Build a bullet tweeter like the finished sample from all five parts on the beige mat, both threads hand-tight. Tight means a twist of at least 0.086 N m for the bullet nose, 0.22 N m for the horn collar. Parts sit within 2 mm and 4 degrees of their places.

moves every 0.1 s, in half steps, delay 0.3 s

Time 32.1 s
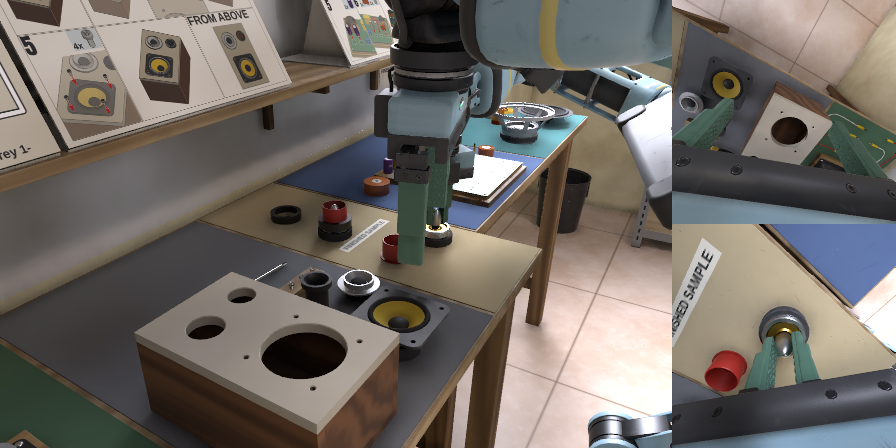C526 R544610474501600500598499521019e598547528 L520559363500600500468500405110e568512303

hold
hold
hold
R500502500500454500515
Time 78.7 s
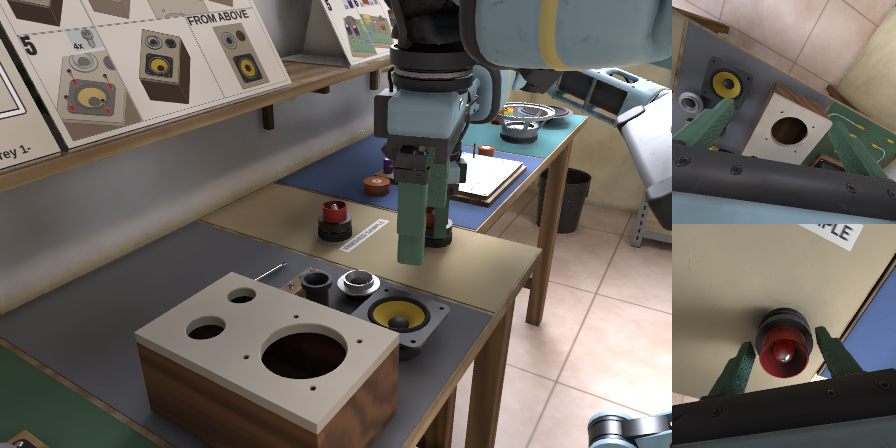C526 R544613473501600500487500599070e598550528 L520559363500600500468500405110e568512303

R500500500500398500500e499510503
R500500500500398500500
R500500500500396500500
R500500500499398498500e497508502
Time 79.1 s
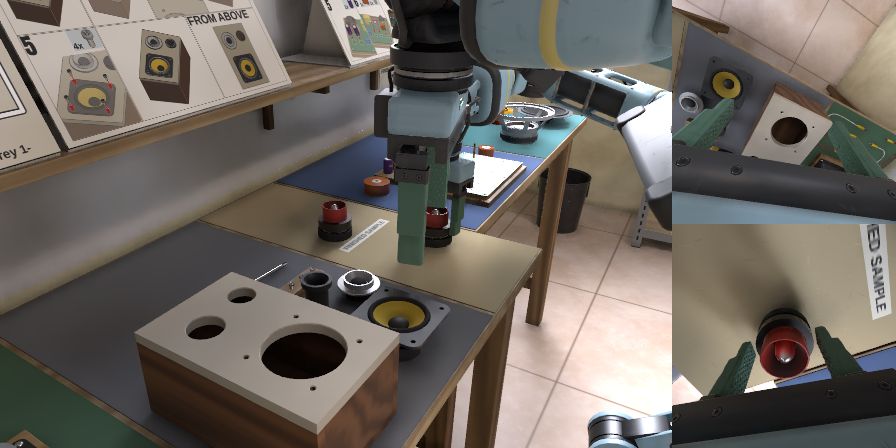C526 R544613473501600500421501562070e597553529 L520559363500600500468500405110e568512303

R500500500500398500500
R500500500500398500500
R500500500500398500500e497508499
R498500501500398500500
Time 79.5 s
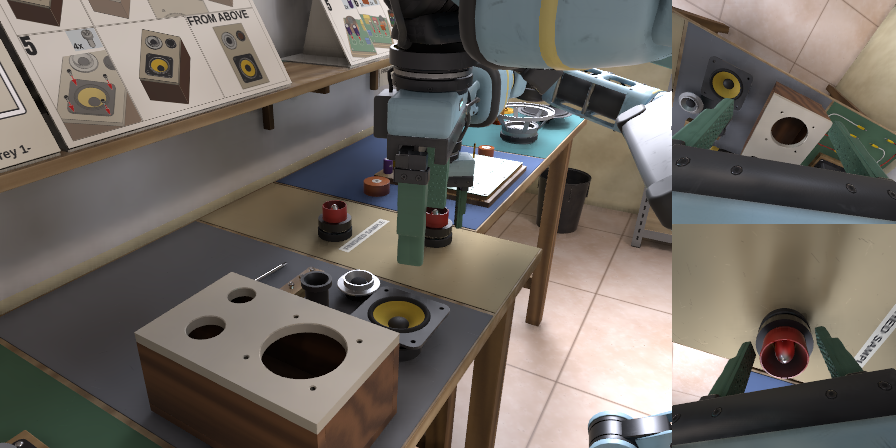C526 R544613473501600500401501488070e597555529 L520559363500600500468500405110e568511303

R500500500500398500500e501502502
R500500500500398500500
R500500500500404500500
R500500500500440500500
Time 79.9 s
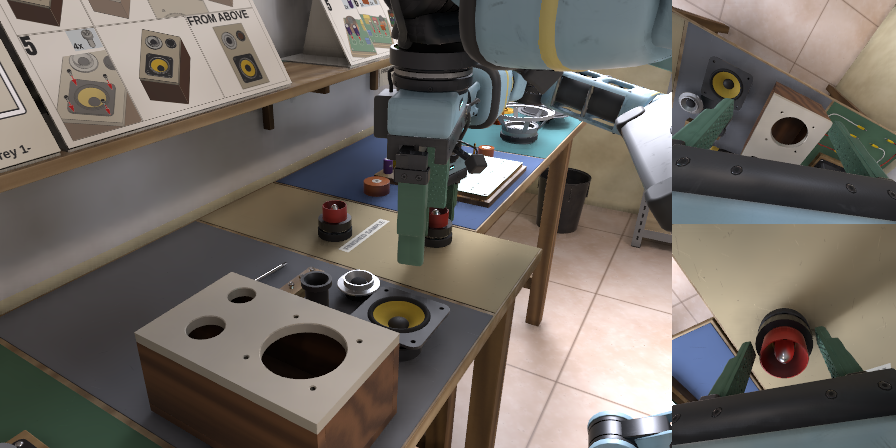C526 R544613473501600500438500422070e597557530 L520559363500600500468500405110e568512303

R500500500500478500500
hold
hold
R500500500500548500460
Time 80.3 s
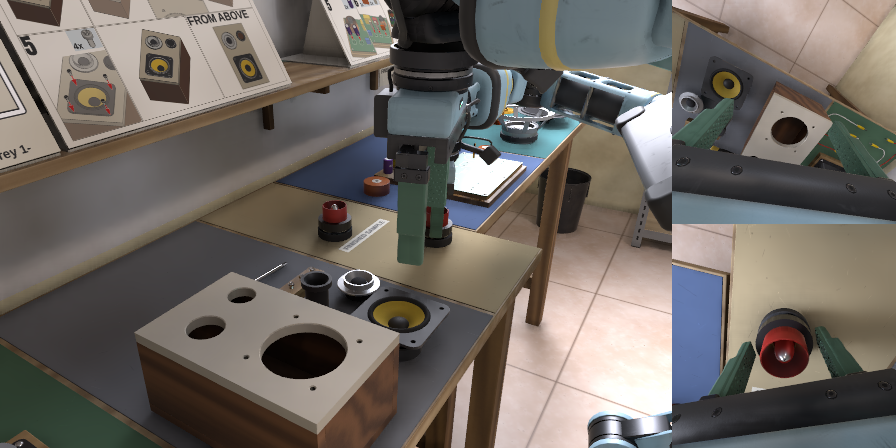C526 R544613473500600500489500401070e597559530 L520559363500600500468500405110e568512303

R500500500500594500460e502486499
R500502500500608500460
R500502500500610500490
R500502500500610500490
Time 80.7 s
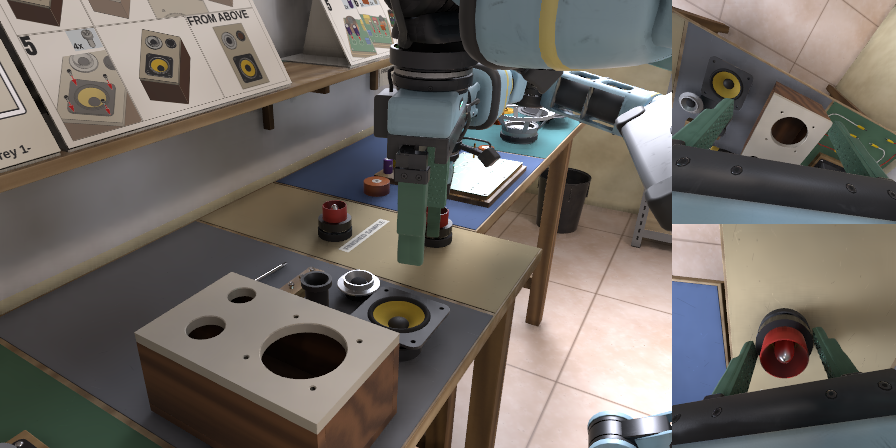C526 R544613473501600499465500406060e597559530 L520559363500600500468500405110e568512303

R500504500500610500490e499488498
R500506500500610500500
R500506500500608500500
R500508500500610500500e503492501
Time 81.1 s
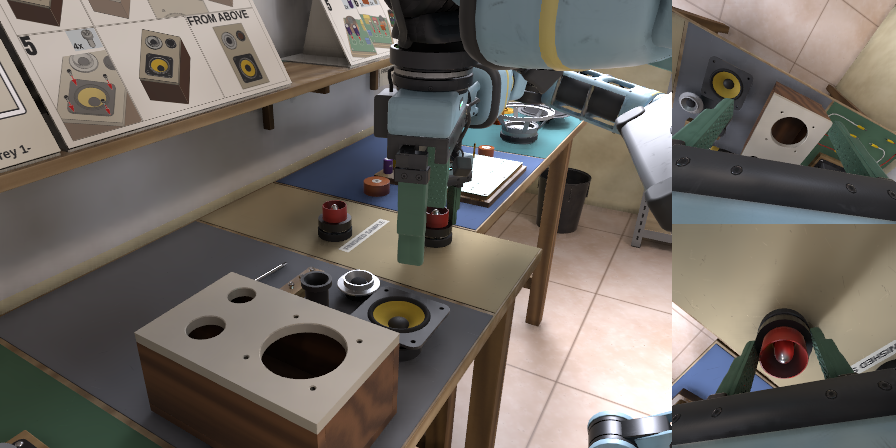C526 R544613473501600500407500463060e597557530 L520559363500600500468500405110e568512303

R500508500500610500500e502490499
R500510500500610500500e503492501
R502510499500610500500e501490497
R502512499500610500500e503492501
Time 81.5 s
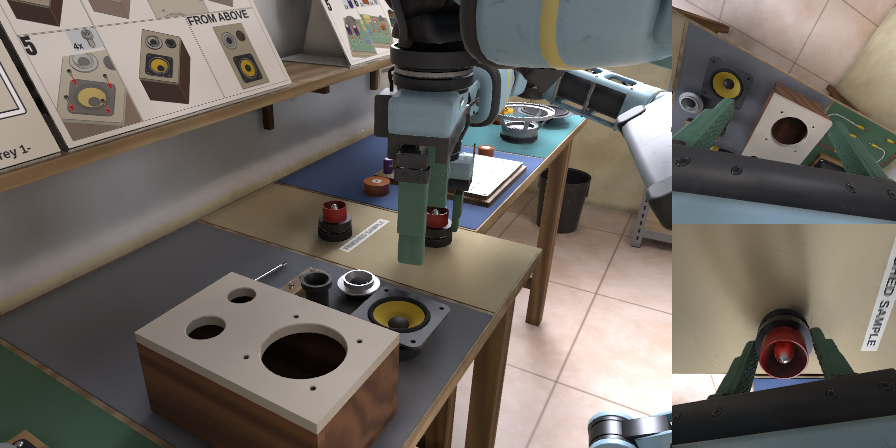C526 R544613473501600500410501544060e597554529 L520559363500600500468500405110e568512303

R502514499500610500500e503492501
R502514499500610500500e502492499
R502516499499610498500e499498498
R502516499499608498500e498496497
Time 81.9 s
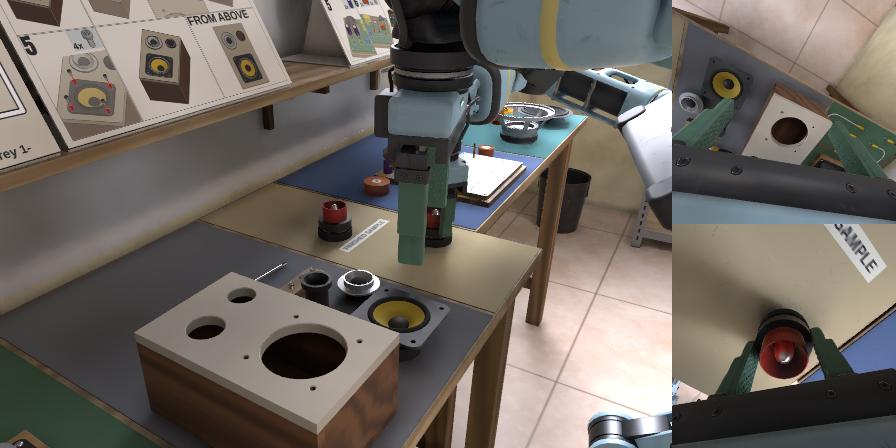C526 R544613473500600500472500596060e598552529 L520559363500600500468500405110e568512303

R502518499499608498500e501490497
R502518499499610498500
R502518499499610498500
R502518499497610499500
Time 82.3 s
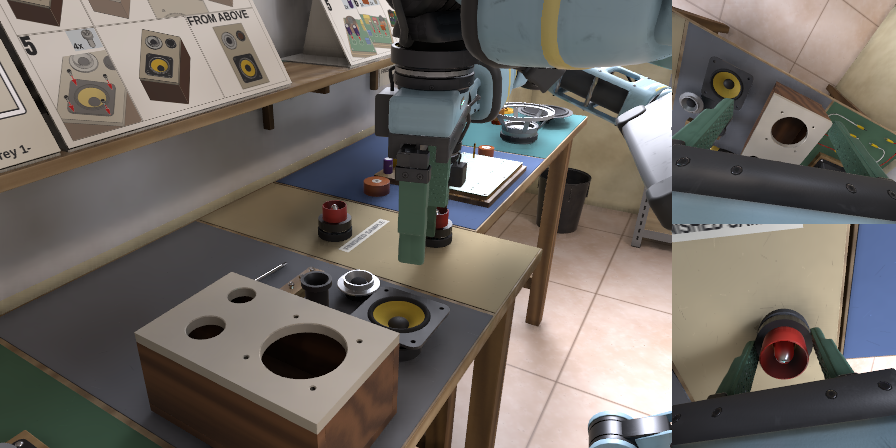C526 R544613473500600500553500585060e598549528 L520559363500600500468500405110e568512303

R502518499498610501500e499490496
R502518499500610500500e498488494
R502516499499606498500e497488492
R500514500499566498500
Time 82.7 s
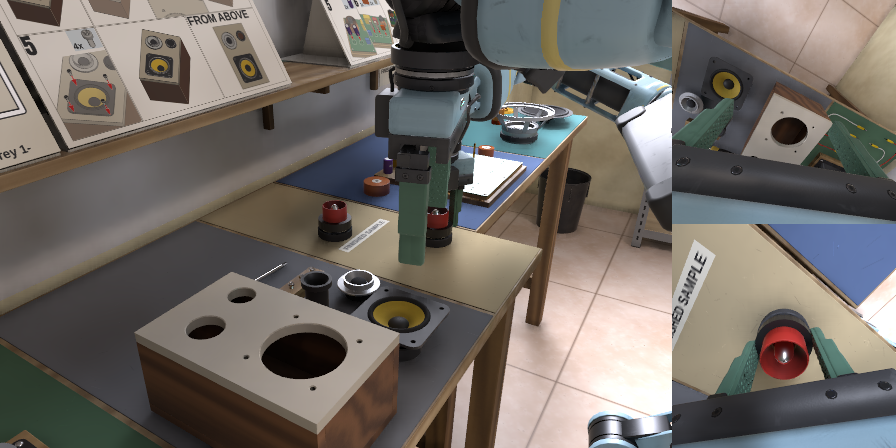C526 R544613473500600500598500519060e598546527 L520559363500600500468500405110e568512303

R501512502499524498500
hold
hold
R501506502499502498525
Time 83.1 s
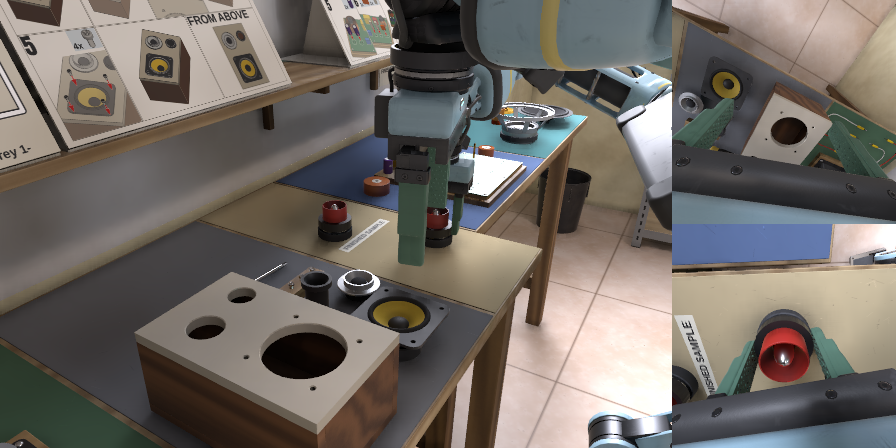C526 R544614473500600500592500460060e598543526 L520559363500600500468500405110e568512303

R501502502
R498500501500500500500
R500492500
R500470500
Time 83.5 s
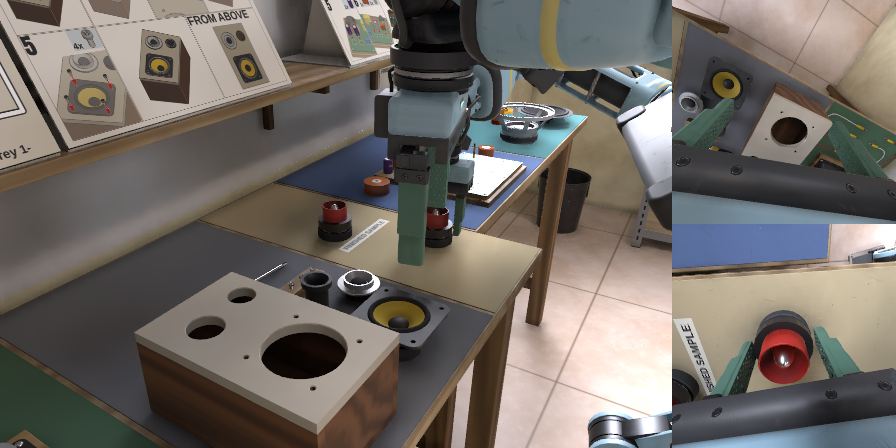C526 R544614473501600499591499459074e598543526 L520559363500600500468500405110e568512303

R502446499
R507432496
R512430492
R523432484
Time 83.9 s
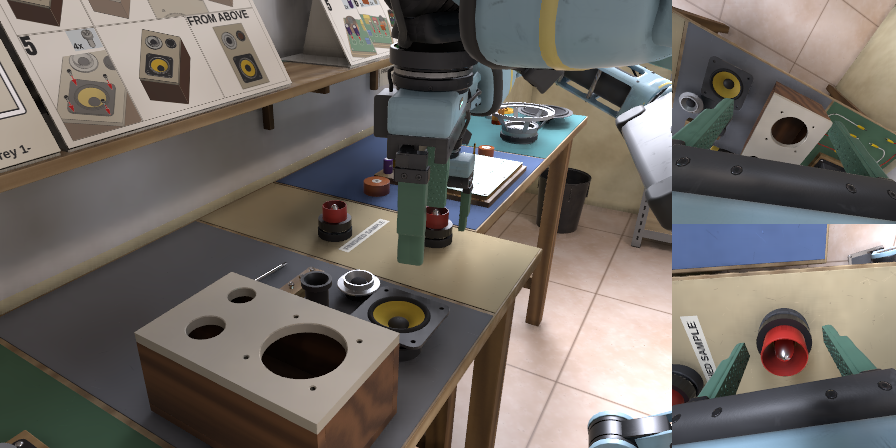C526 R544610473501600500591499459085e599542526 L520559363500600500468500405110e568512303

R535438476
R541444472e514486503
R544446473e512486499
R541452475e509488499
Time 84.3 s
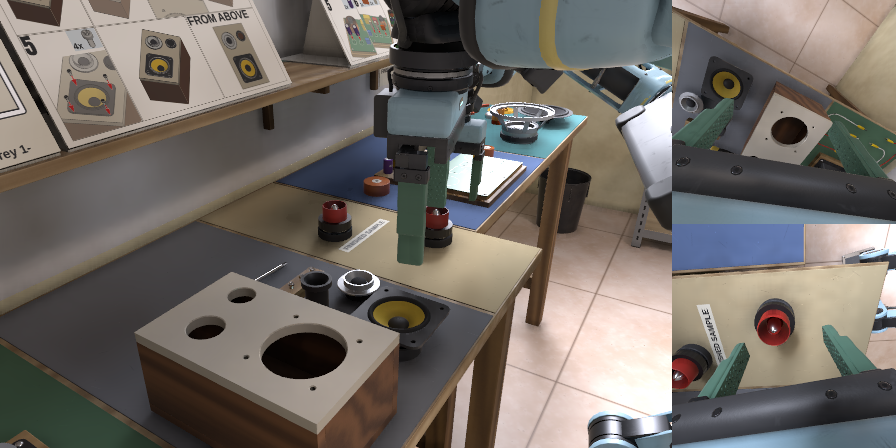C526 R549593470501600500591499459085e603534525 L520559363500600500468500405110e568512303

R533460478e500500500
R520478487e496506501
hold
hold
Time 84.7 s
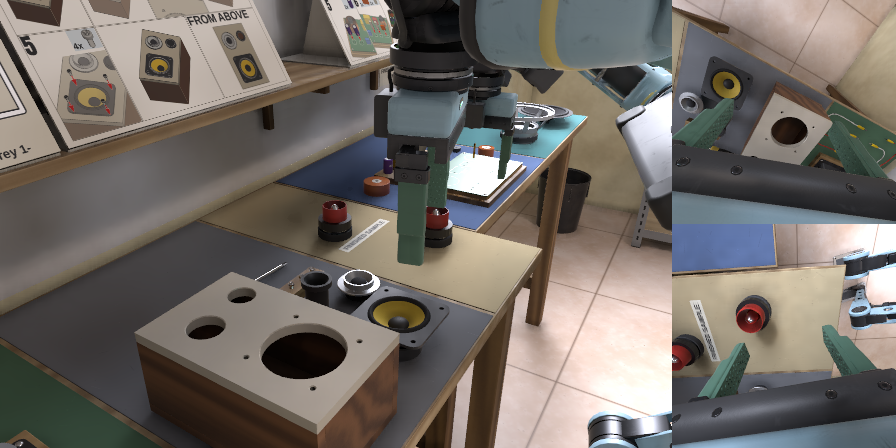C526 R557583465500600500591500459085e605532525 L520559363500600500468500405110e568512303

hold
hold
hold
hold
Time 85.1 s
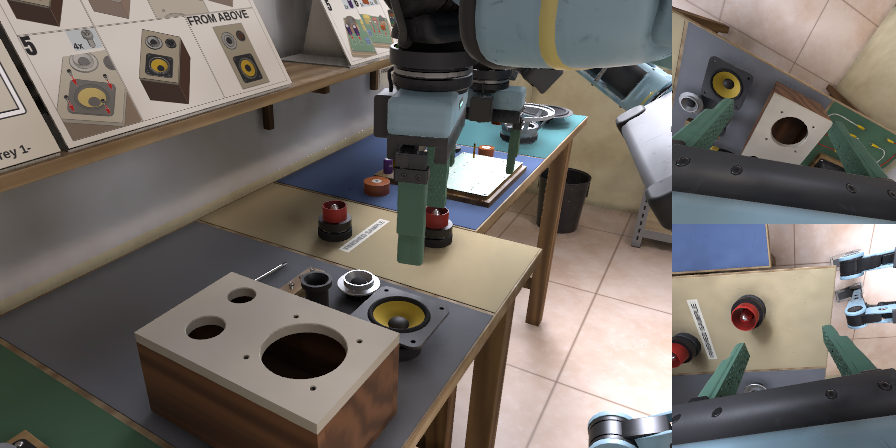C526 R559582464501600500591499459085e605533526 L520559363500600500468500405110e568512303

hold
hold
hold
hold
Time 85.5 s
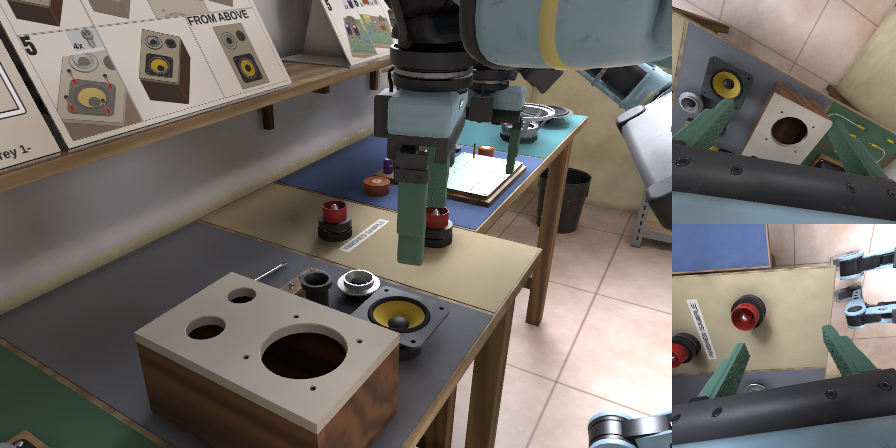C526 R559582464501600500591499459085e605533526 L520559363500600500468500405110e568512303

hold
hold
hold
hold
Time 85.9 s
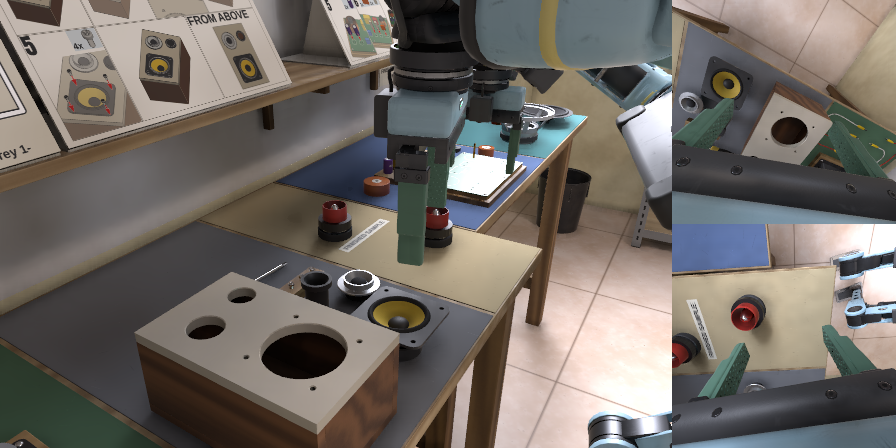C526 R559582464501600500591499459085e605533526 L520559363500600500468500405110e568512303

done
